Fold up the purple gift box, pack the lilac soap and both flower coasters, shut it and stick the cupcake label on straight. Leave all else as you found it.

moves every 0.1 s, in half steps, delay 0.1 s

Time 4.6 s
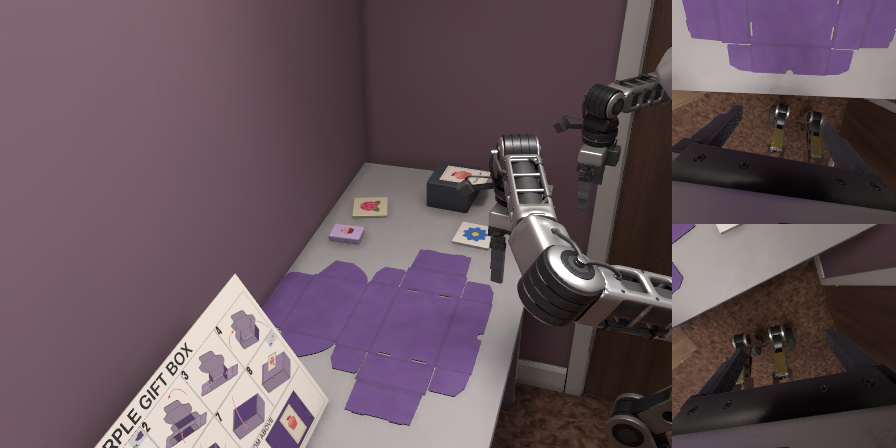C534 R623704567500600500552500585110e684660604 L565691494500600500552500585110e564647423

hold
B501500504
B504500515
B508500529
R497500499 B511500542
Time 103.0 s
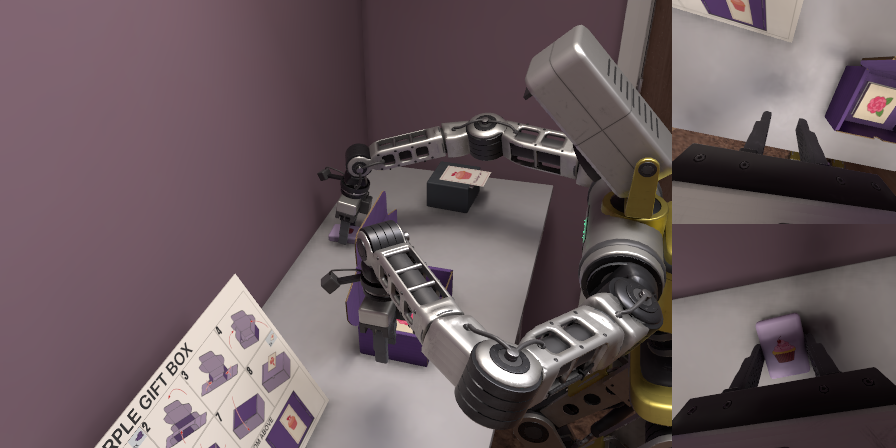C534 R489742596481598507530499595056e570676588 L508706456500600500533500594036e539658392

R500432500
R498398501
R500392500
R512398491e514442503
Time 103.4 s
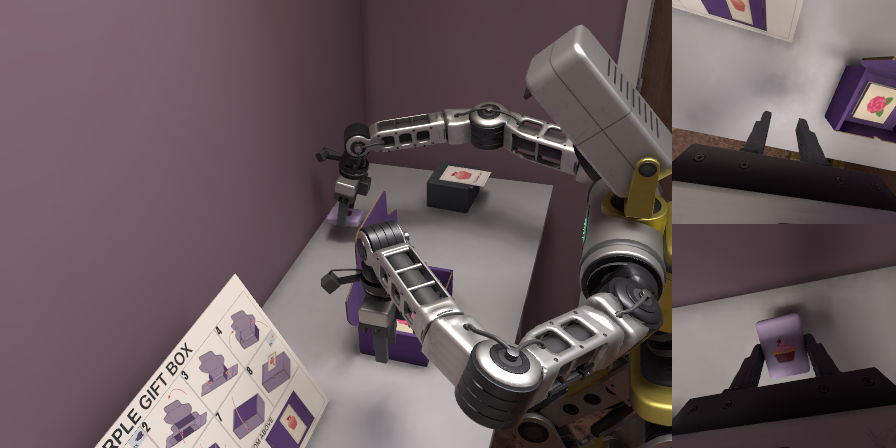C534 R489726596481598507530499595056e571669588 L508706456500600500533500594036e539658392

R529404476e531436518
R551416456e547438533
R570432438e559444539
R581442427500502500500
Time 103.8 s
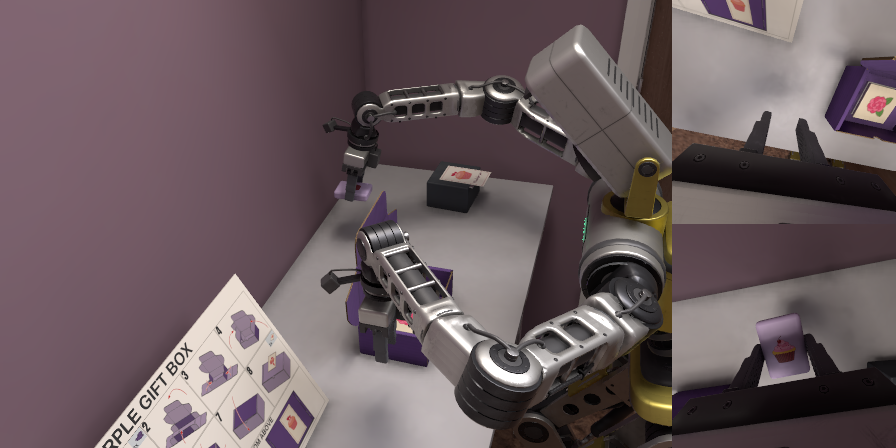C534 R497706588481598507530499595056e577656592 L508706456500600500533500594036e539658392

R585446421
R583450416
R581456410
R573466402497502499500e524464495
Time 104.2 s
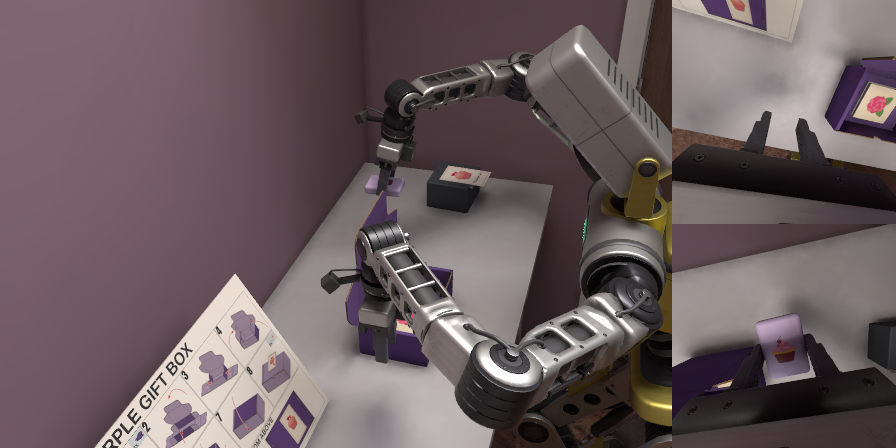C534 R513695573480598508531499595056e590646598 L508706456500600500533500594036e539658392

R568480394e508464482
R552500387499502498500e488470468
R530524385e463480455
R505548386499502498500e443492443
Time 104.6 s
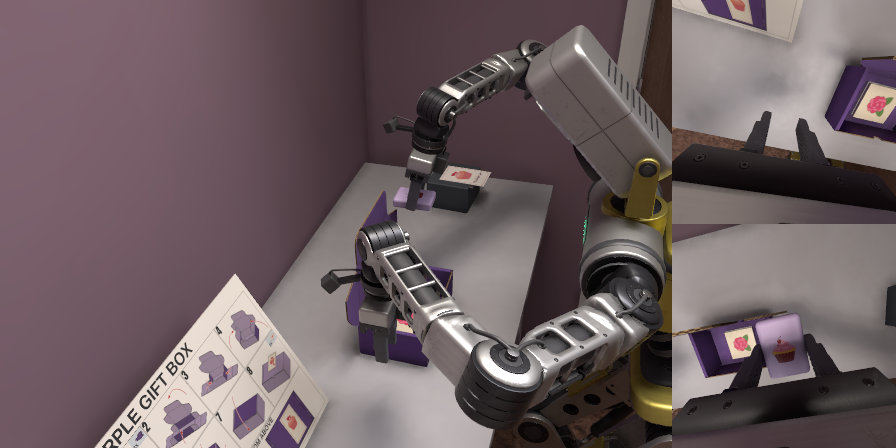C534 R528692548481598508533499595056e592639595 L508706456500600500533500594036e539658392

R484566394e433506434
R472576401498502501500
R464578404
R467566421498502501500
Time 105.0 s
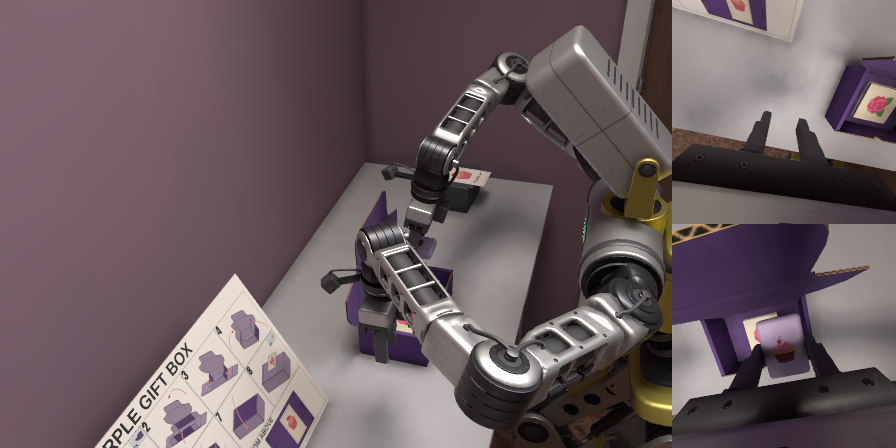C534 R524706525481598508534499594056e578639580 L508706456500600500533500594036e539658392

R476544445
R486522469
R493508488
R499502498
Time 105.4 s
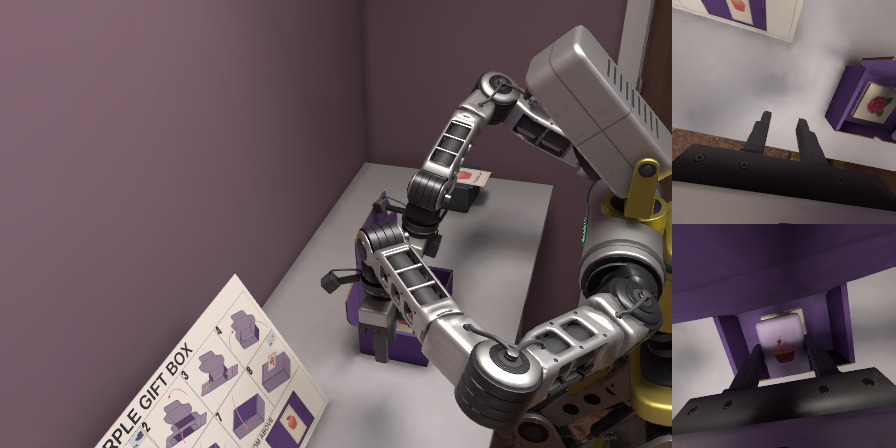C534 R520715514481598507535500594056e568645569 L508706456500600500533500594036e539658392

hold
hold
R500532500
R500568500e487522494
R500582500
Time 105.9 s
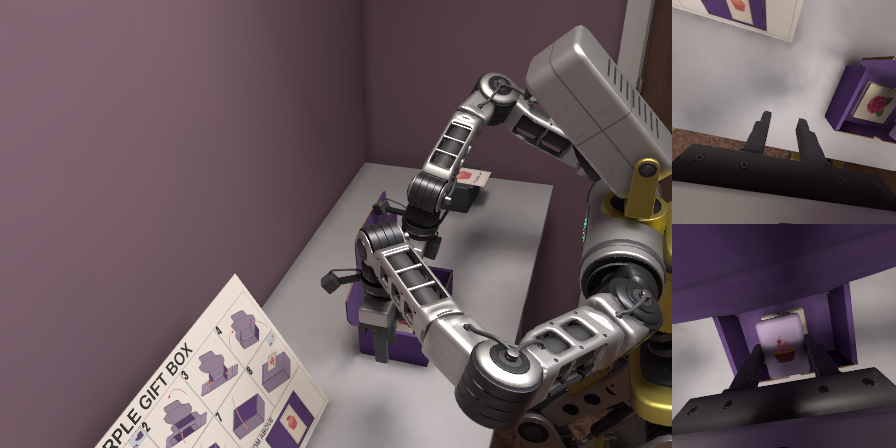C534 R520716514481598507535500594056e568646569 L508706456500600500533500594036e539658392

R500576500
R500560500
R500540500
R500520500
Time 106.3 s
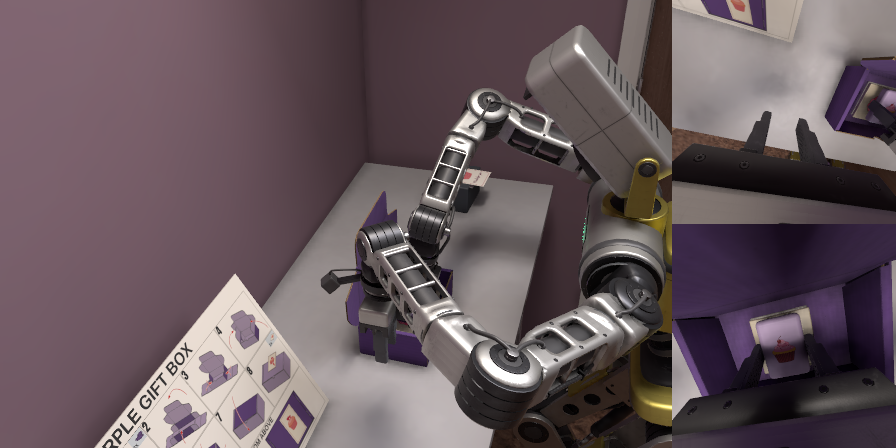C534 R520734514481598507535500594056e564653567 L508706456500600500533500594036e539658392

hold
hold
R500504500500500500516
hold
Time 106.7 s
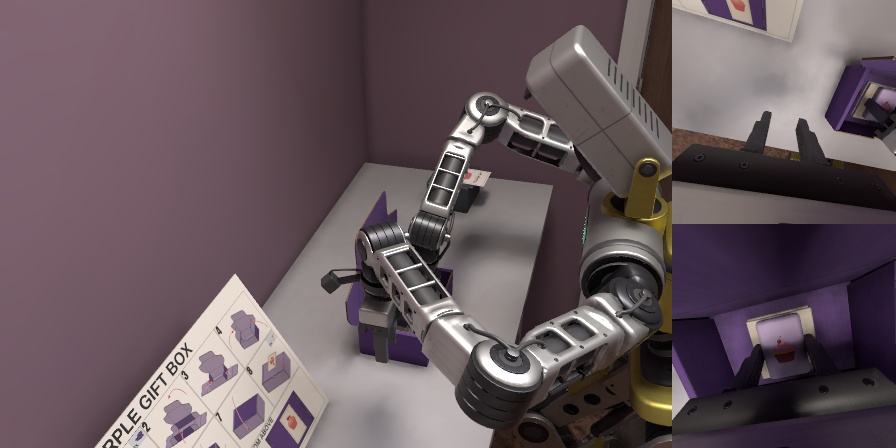C534 R520736514481598507535500594056e564654567 L508706456500600500533500594036e539658392

hold
hold
R500492500 L499496503500494500500
R500454500 L492482518502462495500
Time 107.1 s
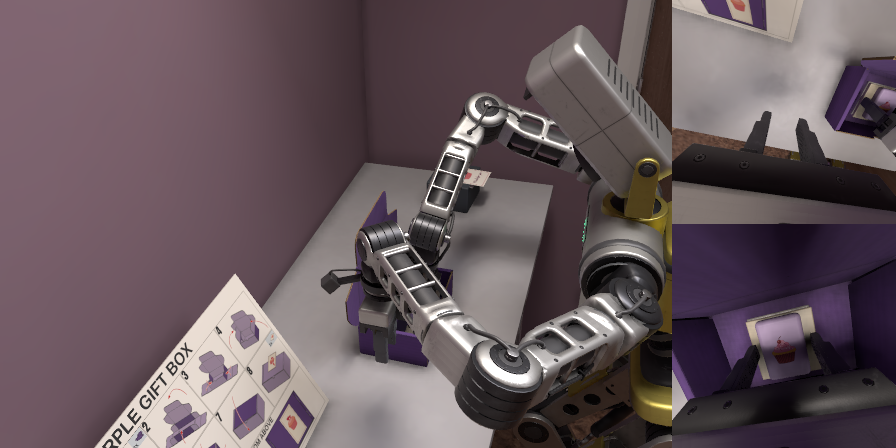C534 R520737514481598507535500594072e563654567 L508706456500600500533500594036e539658392

R501416502 L484464534506428487500
R501400504500502500500 L481456544507414484500
R504400511497508499500 L479458545507412486500e484472536
R515412537494526496500 L465458548507410486500e484472541
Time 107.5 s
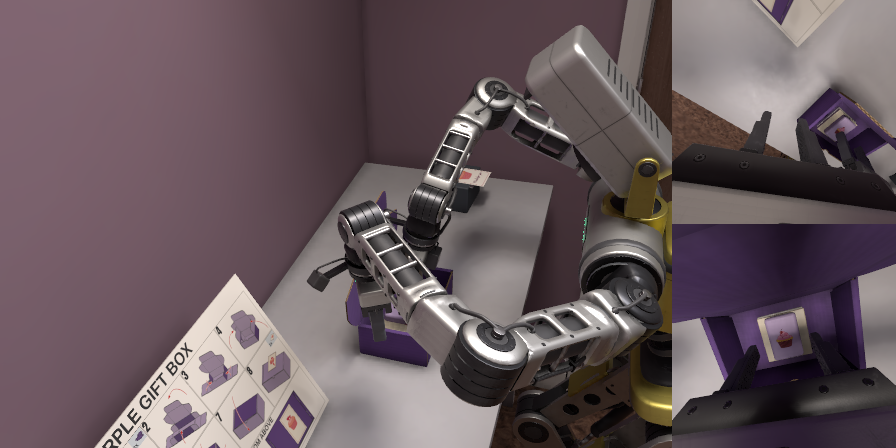C534 R520719514481598507536500593072e567647569 L504698464508600506481496598036e536655398

R526428567489546494500 L446460554507414486500e478474554
R533442584484558493500 L426468557507424486500e471478569
R536448591484564493500 L411472557506434489500
R537450593484566491500e568482568 L403476553505440491500
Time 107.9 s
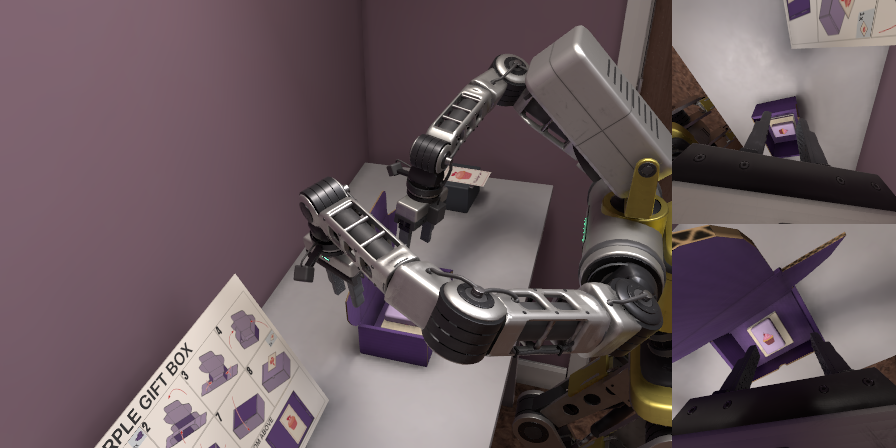C534 R526703529487599504567506574072e577640580 L491690476512598517427497568036e531649410

R530452591484566491500e567486560 L406478550503446492500
R505454588483570490500e549496543 L427486539502460495500
R471456585483574490500e524504523 L452492525503474497500
R434464567484570491500e490506496 L474496510502486499500
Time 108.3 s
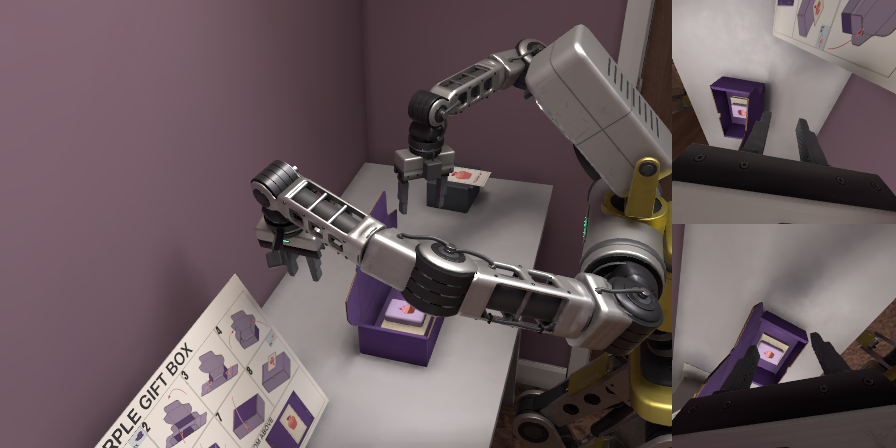C534 R529693550494600495595507529072e591638594 L473685486510597523408500538036e525648431

R410476549486562493500e458510469
R399484538487554494500e439516455
R399488533489548494500
R420490527492538497500
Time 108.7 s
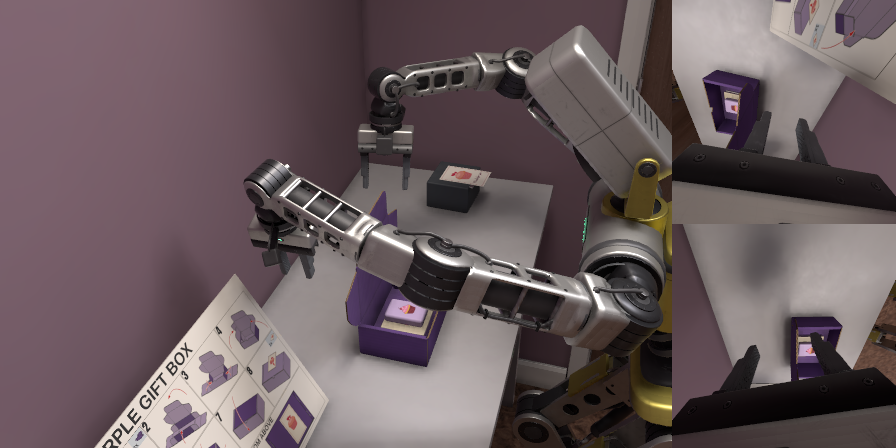C534 R510687561495599486598502482072e584640589 L471685487509597524406500534036e525649435

R446494515495526498500
R471496507497514499500
R487500501
R497500499501500502500
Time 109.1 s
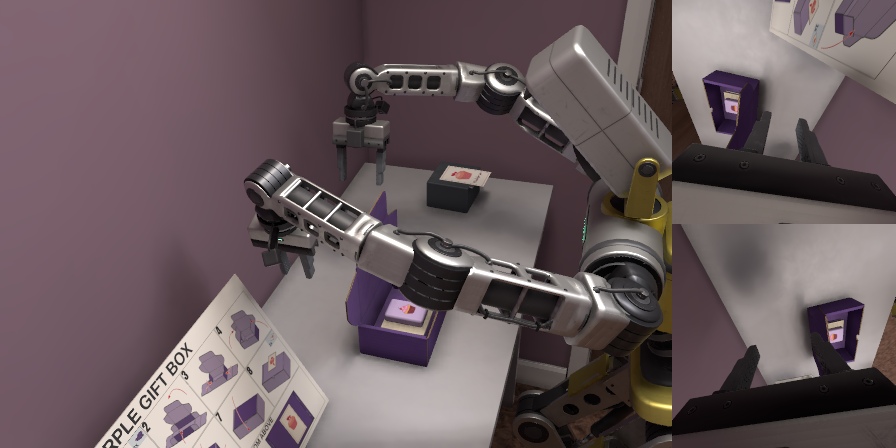C534 R500686564495598483594499465072e574644580 L471685487509597524406500534036e525649434

hold
R500500500
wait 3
L501498502
hold
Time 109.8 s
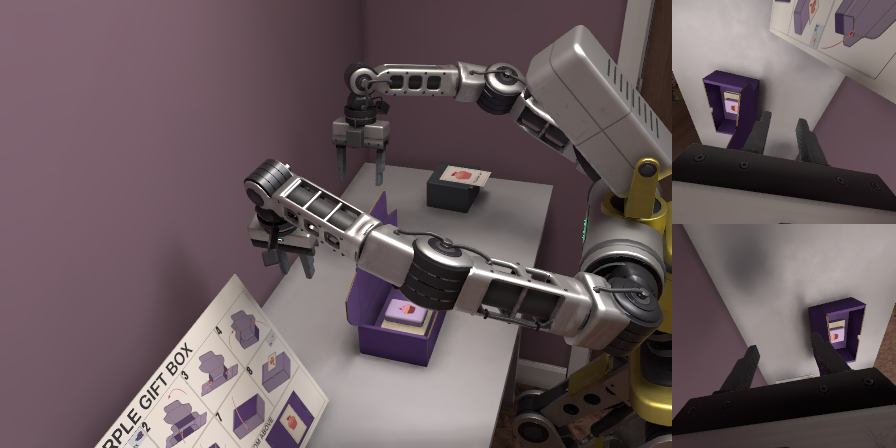C534 R500686564494598483594499465072e574644580 L471685487509597524406500534036e525649434

hold
hold
B498500500
B488500500
L500500500 B473500500
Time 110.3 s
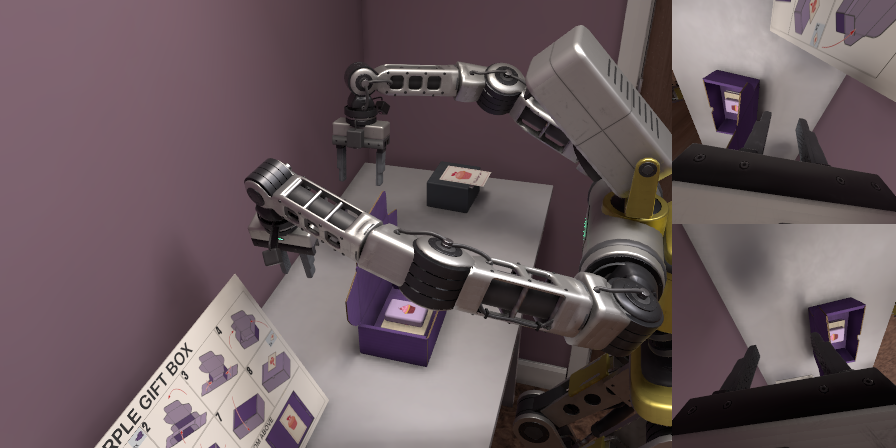C534 R500686564495598483594499465072e574644580 L472685487509597524406500534036e525648434

B460500500
R504496499 B458500500
B466500500
B481500500
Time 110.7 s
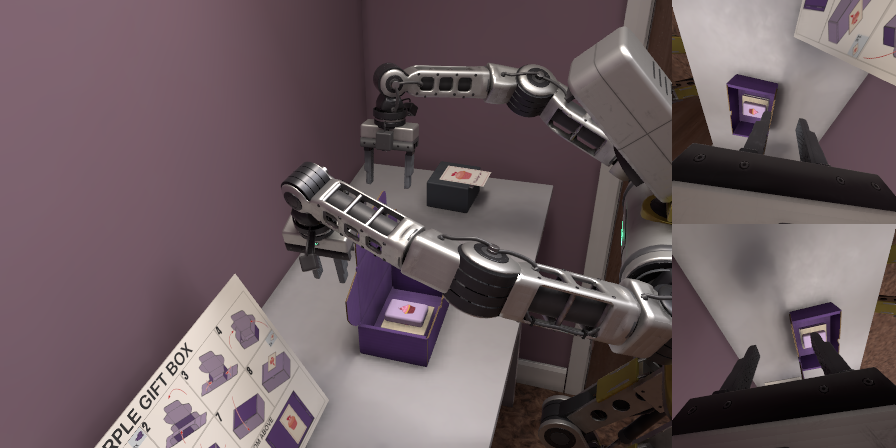C534 R516685558494598483594500465072e588644575 L488685481509597524406500535036e539649430

hold
hold
hold
hold
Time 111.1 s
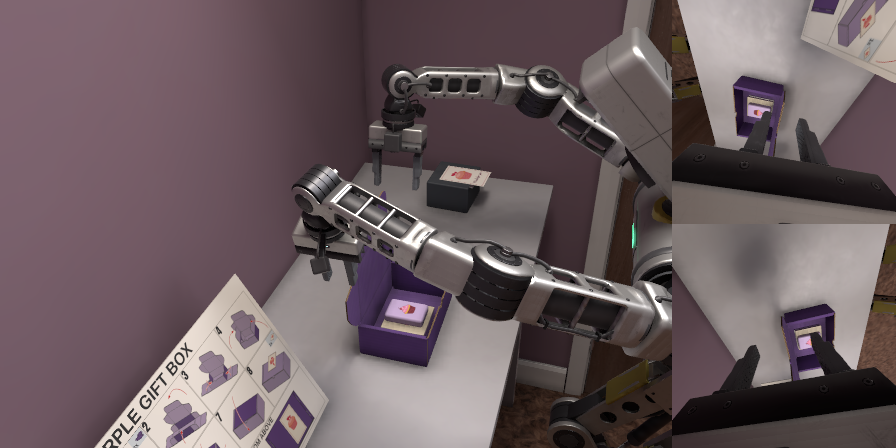C534 R519686557494598483594499465072e593644573 L490685480509597524406500534036e544649428

hold
hold
R499524496500500500460 L502524506500500500494
R497546493500500500460 L504546511
R494556491500500500466 L505556513
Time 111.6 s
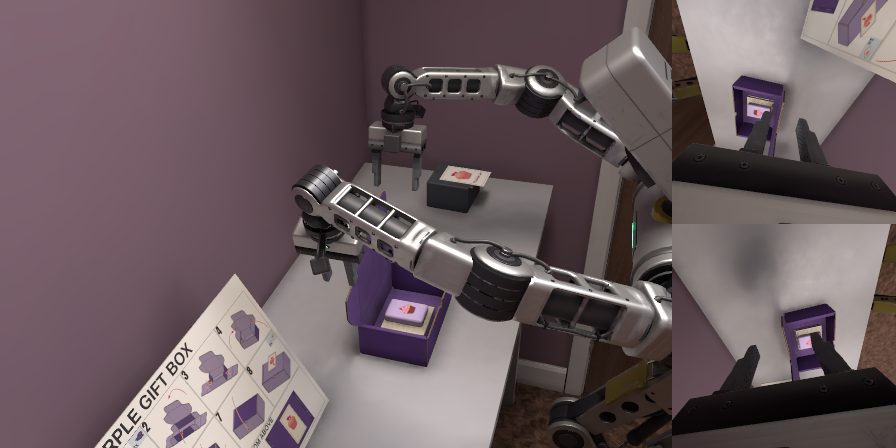C534 R519688557494598483594500465064e592645574 L490687481509597524406500534030e543649427

R494556491 L505554513
R496554491 L505552513
R496550491 L504550511
R498530494 L503532507
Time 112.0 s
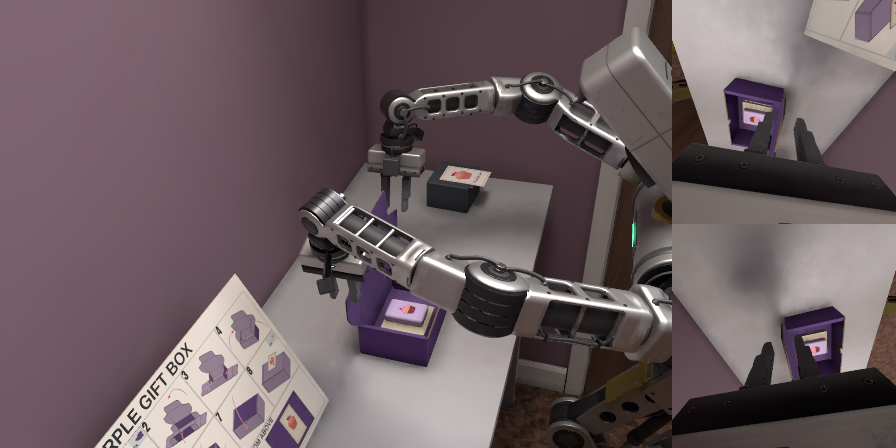C534 R517700555494598483594499465030e592650576 L491699484509597524406500535030e542654425

R499510498
hold
hold
R500500500500500500494 L500500500500500500494
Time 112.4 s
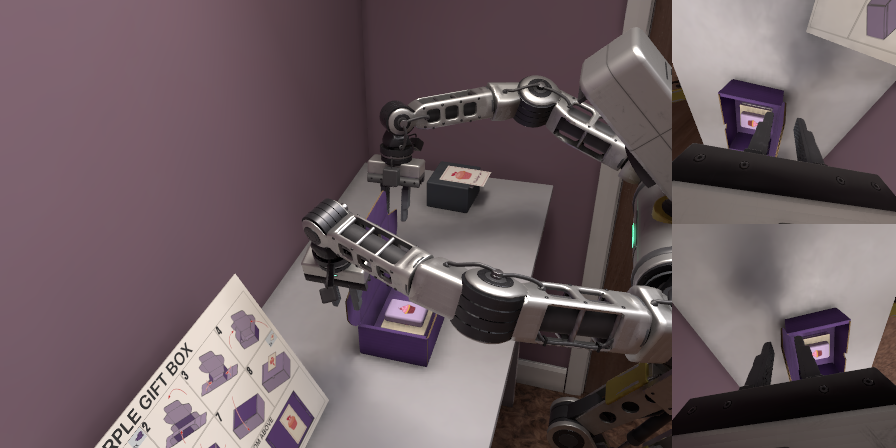C534 R517704554494598483594500466030e591651576 L492703485509597524406500534030e541655424

hold
R500500500500500500494
L500498500500500500494
R500500500500500500494
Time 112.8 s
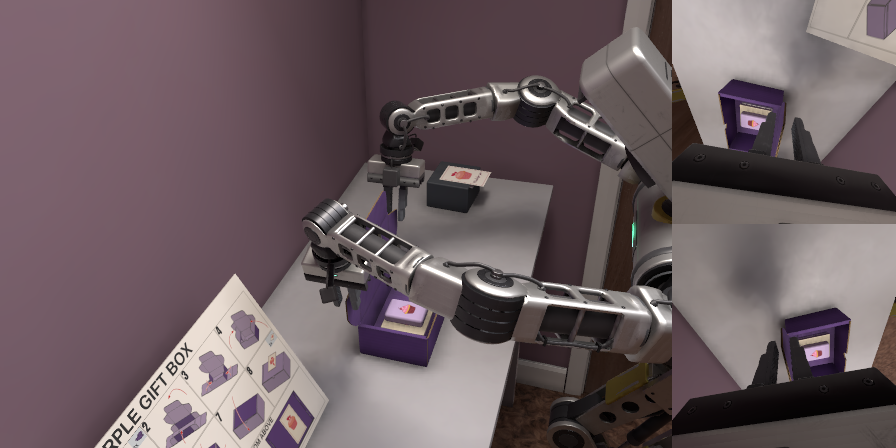C534 R517704554494598483594500465018e591651577 L492703485509597524406500534018e541655424

L500500500500500500494
R500500500500500500496
L500500500500500500496
R500500500500500500497 L500500500
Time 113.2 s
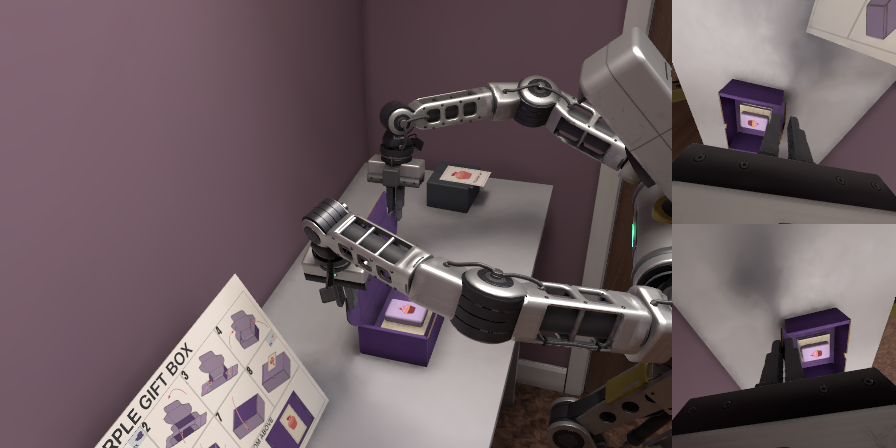C534 R517704554494598483594500466005e591651577 L492703485509597524406500534006e541655424

L500500500500500500497
hold
hold
R500500500500502500500 L500500500500496500500
R506500498502518499504 L506500498500482500500
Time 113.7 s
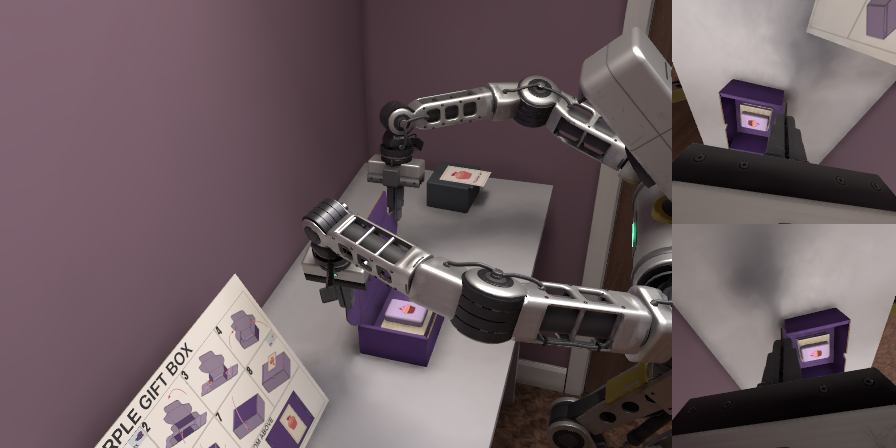C534 R517704554494598483594499466002e591651576 L492703485509597524406500535002e541655424

R513500495503536501500 L514500497500466500504
R517500489503548501500 L522500496500452500500
R518500486500556500500e525468509 L527500498500444500500e519476456
R519500484501560502500 L530502501501440502500e521470461
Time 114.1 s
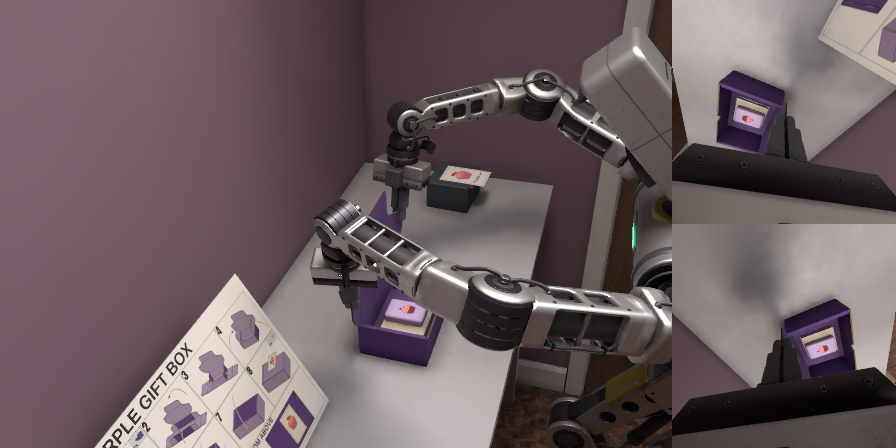C534 R519704553491598485586500449002e595648579 L494703484505597525401500517002e543653418

R520500479501562504500 L534502504501436502500
R519502477502564506500 L535502508503436503500
R518502474501566508500 L536504509505436507500
R519504471501566513500 L537508513508436510500
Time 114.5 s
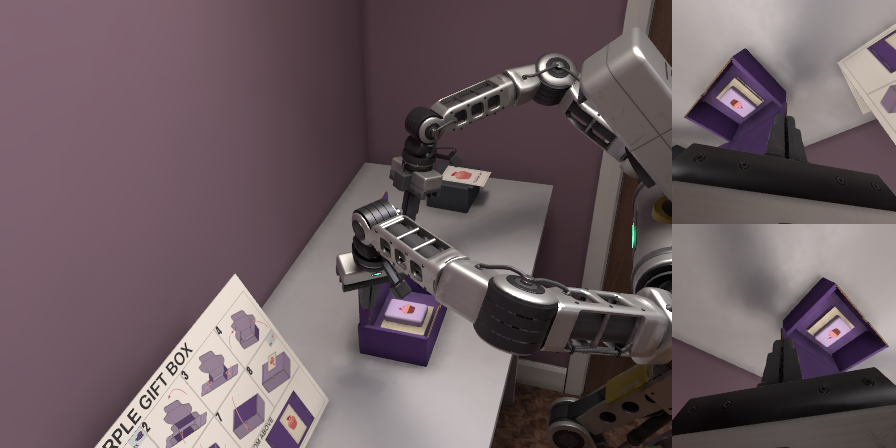C534 R524704549482598492549502413002e600640580 L502703484488596525406498465002e548647410

R517508472500564517500e515466483 L536510516511438513500
R516510470499562520500e507478486 L534512516514440514500
R514512471498560522500e502482484 L533516517517442515500e507482508
R512514471497554525500e498488484 L531518518520446518500e501490513
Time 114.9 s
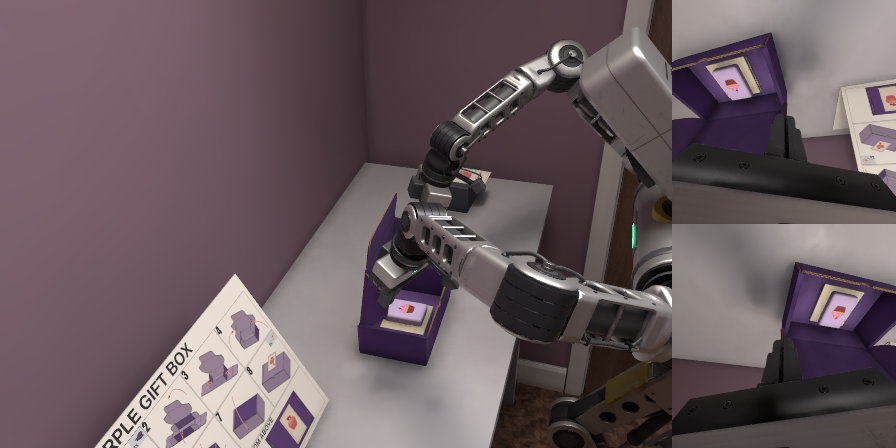C534 R528706543470595503508506401002e604633577 L509705487470593523430494429002e552640409

R509514475496548527500e496486478 L528520517521452520500
R511516479496540527500e493494481 L525520514520462518500
R510516483498530529500e490500485 L520524507519472521500
R511520489505516528500e487506490 L515526500516484524500e484522508
